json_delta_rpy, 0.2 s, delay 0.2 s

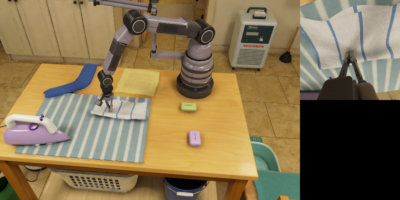R 248 -426 30, 0 1 -100, 0 100 1, 0. Camera 1193 -132 985, -73 -7 -68, -9 100 0

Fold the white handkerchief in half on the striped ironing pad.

{"arm": {"position": {"x": 4.5, "y": -0.2, "z": 0.1}}}
